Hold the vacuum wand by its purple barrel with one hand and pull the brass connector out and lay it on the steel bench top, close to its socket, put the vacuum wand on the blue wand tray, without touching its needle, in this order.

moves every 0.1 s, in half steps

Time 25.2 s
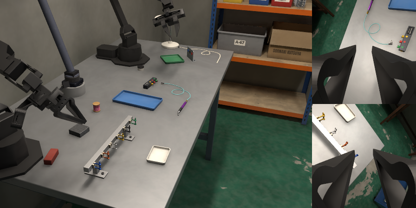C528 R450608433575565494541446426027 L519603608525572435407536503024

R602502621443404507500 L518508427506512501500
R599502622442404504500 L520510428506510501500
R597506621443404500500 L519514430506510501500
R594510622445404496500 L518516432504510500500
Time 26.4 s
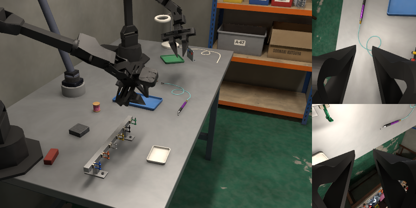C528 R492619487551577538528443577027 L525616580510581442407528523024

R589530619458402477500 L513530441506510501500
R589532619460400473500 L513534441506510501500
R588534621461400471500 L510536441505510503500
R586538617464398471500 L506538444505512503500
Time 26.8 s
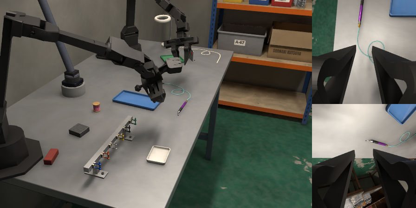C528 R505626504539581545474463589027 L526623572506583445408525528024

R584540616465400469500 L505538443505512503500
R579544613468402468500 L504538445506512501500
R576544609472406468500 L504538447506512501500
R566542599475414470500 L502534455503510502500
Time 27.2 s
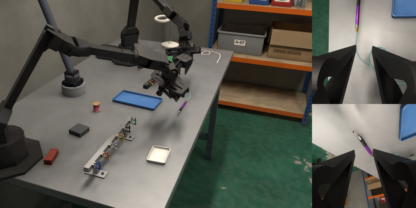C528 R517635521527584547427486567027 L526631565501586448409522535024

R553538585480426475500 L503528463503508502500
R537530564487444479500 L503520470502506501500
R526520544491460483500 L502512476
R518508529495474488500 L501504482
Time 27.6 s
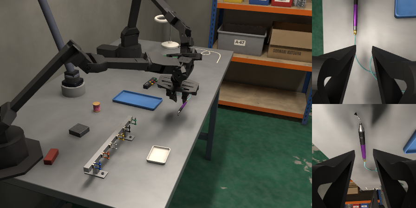C528 R522642530521585548409499542027 L527636561498587450410520538024

hold
hold
hold
R506482510
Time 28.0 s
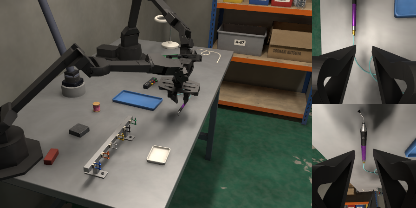C528 R523643531520586547408500539027 L526637561498587451410519538024

R511488518505502496500
R517498528507504495500
R519508536509506496500 L505488491
R521514540512508495500
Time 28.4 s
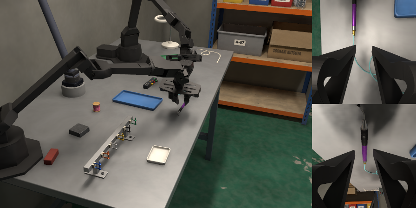C528 R524646533521585549409499540027 L526637561498587451410519538024

R517514535
R515506527
R513494519
R511486513505502496500
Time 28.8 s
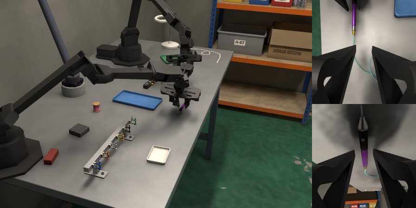C528 R525650536522584550409498542027 L526637561498587451410519538024

hold
hold
R507478508505502496473
hold
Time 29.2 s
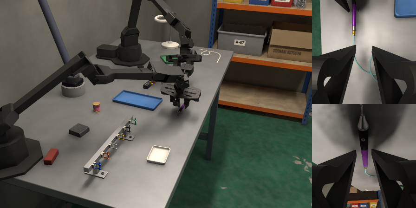C528 R526651537522584550410498543018 L526637561498587451410519538024

hold
R505478507503500495500
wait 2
R503474506 L503488490
R501448503504500493500 L503490486
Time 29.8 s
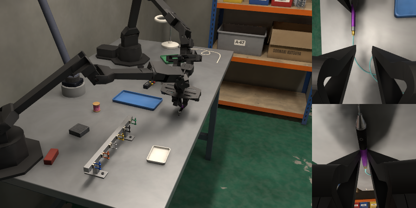C528 R526650537522583551410498543009 L526637561498587451410519538024

R497420501505498491500 L502492480
R487404495 L501494470
R479396493 L498498462494498499500
R470394488507500488500 L496502454494496499500
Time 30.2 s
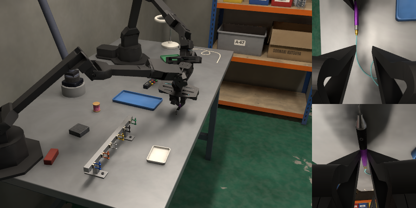C528 R523648536520584550409497542009 L526638558498587450410519538024

R465404485 L493506448493496501500
R467418486 L490506444495496502500
R476428489 L488508443495498502500
R489434496 L491504451495498502500
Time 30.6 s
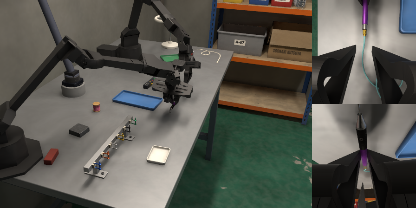C528 R517645533521584551409498542009 L524641551497586449409518536024

R498436499 L495500460
L498494471
hold
hold
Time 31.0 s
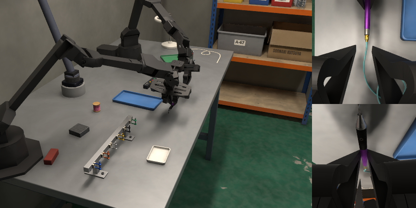C528 R516646532521584551409497542009 L523643548496586449408517536024

hold
L500494479495498497500
L497502473497496498500
L495512468497496498500
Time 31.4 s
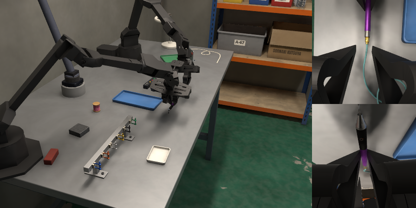C528 R516646532521584551409497542009 L522644547497586449408517535024

L495516468497496498500
L498514471497496498500
L499508477
hold
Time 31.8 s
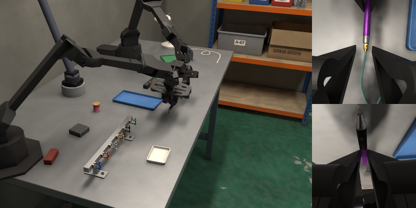C528 R516646532521584551409497542009 L521648544498586449407517533024

hold
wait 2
L502486488495500497476
hold
hold
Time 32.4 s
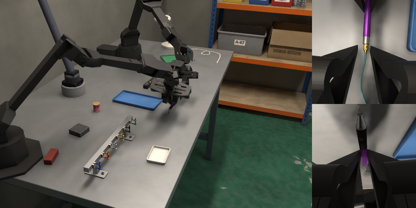C528 R516646532521584551409497542009 L521648544498586449407517533014

hold
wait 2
L505484491
L507472499495498497500
L513460510493498496500
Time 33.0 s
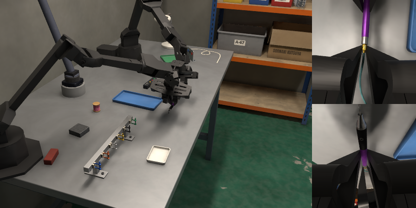C528 R516646532521584551410498543009 L521648544498586449407517533006

L516456520
L521454528491498495500
R512434500504502489500 L531454535
L539456540
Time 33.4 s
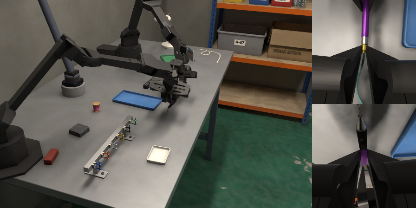C528 R515645535521583552409497542009 L520648546496586449408517534006

L544460543495496493500
L547466543498496492500
L527478525502498492500
L512494511509500491500
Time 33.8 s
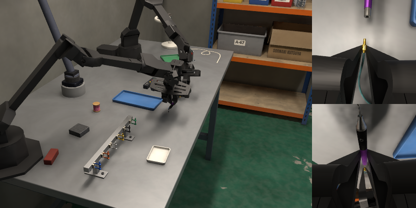C528 R516645533522584550410498543009 L525650553498587451407517533006

L505500503515500490500
L501504498517502491500
L502504492514502492500
L502502492511502492500
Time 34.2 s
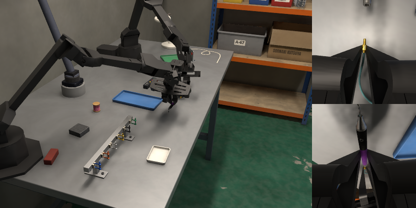C528 R516645533522584550410498543009 L526652554502591459408517534006

hold
hold
L502492492
hold
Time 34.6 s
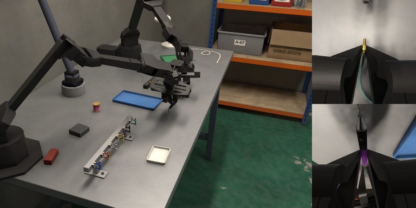C528 R516645533522584550410498543009 L526653554503592462408518535006

L502492492498500499516
hold
hold
hold
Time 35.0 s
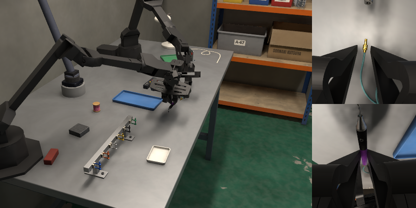C528 R516645533522584550410498543009 L526652554504592462408518535021

R508434502506502490500 L498490495
R504428505506510490500 L502458497495500497500
R501420507506522490500 L506422501491500495500
R490406513506538490500 L504396521491500495500
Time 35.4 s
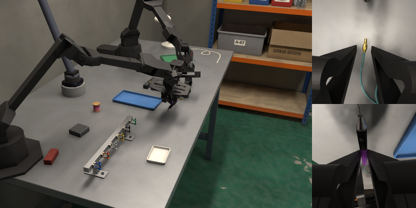C528 R516645532524584549412497547009 L526652554503593462408517535022

R478396520506552490500 L504372541491500495500
R465394526507564488500 L502368561
R454396529507572488500 L498374577
R444404530506574490500 L492386587
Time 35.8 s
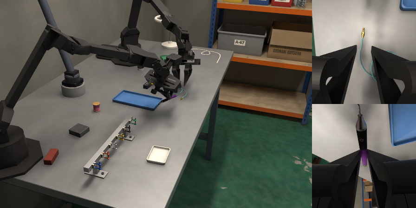C528 R511639534538584538433496574009 L526639562503592462408518535022

R438412532506574490500 L487398593
R437418535506574490500 L484416590
R437426535506574490500 L484430581
R437450535502574492500 L485444563495498497500
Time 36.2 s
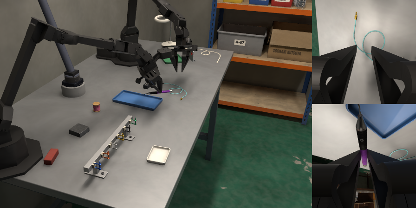C528 R501634539550585519472495596009 L524630576503592461408518535022

R436470533500574496500 L489454544
R439478535500574496500 L494462527
R441490536499574497500 L498466512
R446502531499568497500
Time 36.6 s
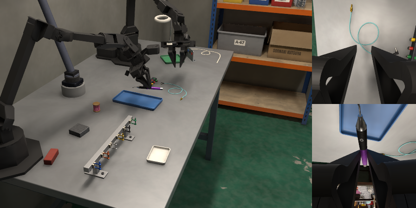C528 R491634543553585496514495599009 L522628582503592462408517535022

R453500526499558497500
R464498519499544497500
R476494514499530497500
R488492509501518498500
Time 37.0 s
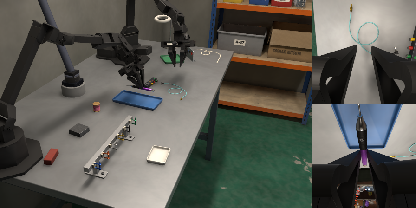C528 R484636546549585481541497591009 L522628582503592462408517535022

hold
R502486505502504497500
R503484506
hold
R502486508
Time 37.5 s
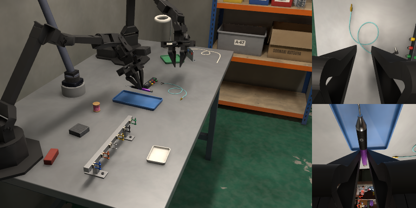C528 R483636546548585478545497589009 L522628582503592462408517535022

R500502509502498497500
R499520511
R496538511504496497500
R494552510504494497500
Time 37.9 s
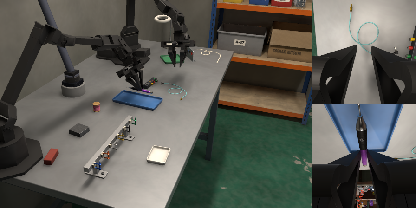C528 R483639547549585479545497589009 L522628582503592462408517535022

R494552510504494497500
R495548509505494496500
R497538510
R498526508502496497500
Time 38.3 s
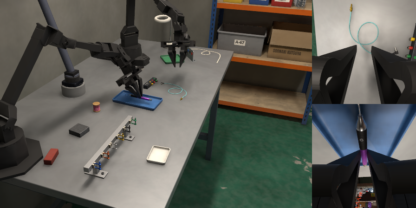C528 R482648548550585482543495590009 L522628582503592462408517535022

R499514506
hold
hold
hold
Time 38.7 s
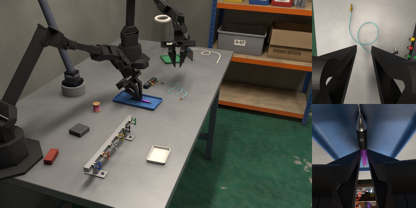C528 R482651548550584482542495591009 L522628582503592462408517535022

R503494504501498498513
hold
hold
hold
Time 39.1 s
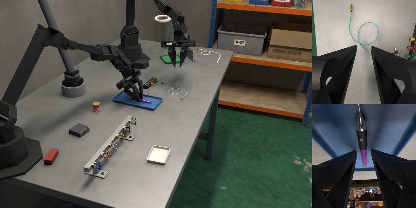C528 R482651548550584482542495591022 L522628582503592462408517535022

R503486504502498497500
R502450505505500496500
R501408507508500493500
R500372500
R498340495
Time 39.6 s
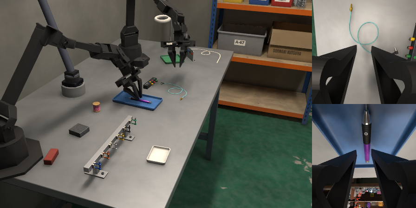C528 R481646547550585480542497591022 L522628582503592462408517535022

R496330482
R493340468511502492500
R491360458
R489382455
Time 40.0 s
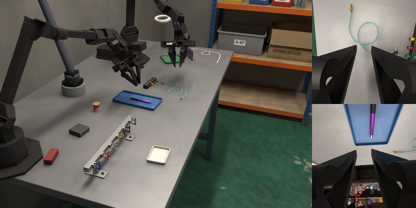C528 R479629543550584482542495591022 L522628582503592462408517535022

R491402463
R493418471
hold
R498446487
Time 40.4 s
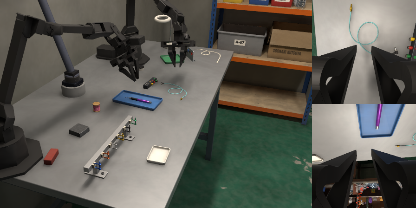C528 R478623539550584482542494591022 L522628582503592462408517535022

hold
hold
hold
hold
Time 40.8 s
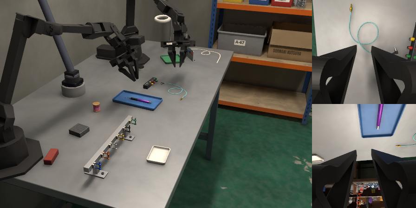C528 R478623539550584482542495591022 L522628582503592462408517535022

hold
hold
hold
hold
